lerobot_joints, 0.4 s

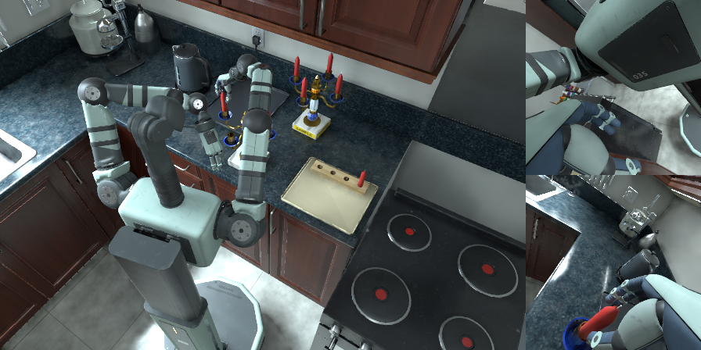R joints 135 -7 15 49 -47 -53 10, 560 62 313, -20 12 -97, 57 82 -2, 40, tips 13 13 105, 20 65 105, 5 65 105, -8 34 55. L joints 150 23 57 116 0 -60 -83, 280 -13 273, 0 -1 -100, 68 73 0, 44, tips 13 -11 105, 20 -68 105, 5 -67 105, -8 -34 55. Torso joints 767. Base. Camera -417 -447 1212, 58 21 -78, 33 -94 -1
{"right_j1.pos": 134.6, "right_j2.pos": -7.0, "right_j3.pos": 15.0, "right_j4.pos": 49.4, "right_j5.pos": -47.2, "right_j6.pos": -53.3, "right_j7.pos": 9.8, "right_grip.pos": 49, "right_thumb_x.pos": 13.0, "right_thumb_y.pos": 13.1, "right_thumb_z.pos": 104.7, "right_index_x.pos": 19.9, "right_index_y.pos": 65.3, "right_index_z.pos": 105.4, "right_middle_x.pos": 5.4, "right_middle_y.pos": 65.4, "right_middle_z.pos": 105.2, "right_ring_x.pos": -8.3, "right_ring_y.pos": 33.6, "right_ring_z.pos": 55.3, "left_j1.pos": 150.5, "left_j2.pos": 22.9, "left_j3.pos": 57.5, "left_j4.pos": 115.8, "left_j5.pos": 0.0, "left_j6.pos": -59.9, "left_j7.pos": -83.1, "left_grip.pos": 55, "left_thumb_x.pos": 12.7, "left_thumb_y.pos": -10.7, "left_thumb_z.pos": 104.7, "left_index_x.pos": 19.6, "left_index_y.pos": -67.7, "left_index_z.pos": 105.2, "left_middle_x.pos": 5.0, "left_middle_y.pos": -67.5, "left_middle_z.pos": 105.4, "left_ring_x.pos": -8.3, "left_ring_y.pos": -33.6, "left_ring_z.pos": 55.4, "t1.pos": 766.8, "forward.pos": 0.0, "left.pos": 0.0, "turn_left.pos": 0.0}

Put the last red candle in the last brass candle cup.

{"right_j1.pos": 128.9, "right_j2.pos": -4.4, "right_j3.pos": 28.5, "right_j4.pos": 31.1, "right_j5.pos": -40.5, "right_j6.pos": -72.7, "right_j7.pos": 9.4, "right_grip.pos": 49, "right_thumb_x.pos": 13.1, "right_thumb_y.pos": 13.1, "right_thumb_z.pos": 104.7, "right_index_x.pos": 19.8, "right_index_y.pos": 65.4, "right_index_z.pos": 105.4, "right_middle_x.pos": 5.3, "right_middle_y.pos": 65.4, "right_middle_z.pos": 105.1, "right_ring_x.pos": -8.2, "right_ring_y.pos": 33.6, "right_ring_z.pos": 55.4, "left_j1.pos": 150.5, "left_j2.pos": 22.9, "left_j3.pos": 57.5, "left_j4.pos": 115.9, "left_j5.pos": 0.0, "left_j6.pos": -59.8, "left_j7.pos": -83.1, "left_grip.pos": 55, "left_thumb_x.pos": 12.5, "left_thumb_y.pos": -10.5, "left_thumb_z.pos": 104.7, "left_index_x.pos": 19.4, "left_index_y.pos": -67.8, "left_index_z.pos": 105.0, "left_middle_x.pos": 4.8, "left_middle_y.pos": -68.4, "left_middle_z.pos": 105.4, "left_ring_x.pos": -8.2, "left_ring_y.pos": -33.6, "left_ring_z.pos": 54.9, "t1.pos": 766.8, "forward.pos": 0.1, "left.pos": 0.1, "turn_left.pos": 0.0}
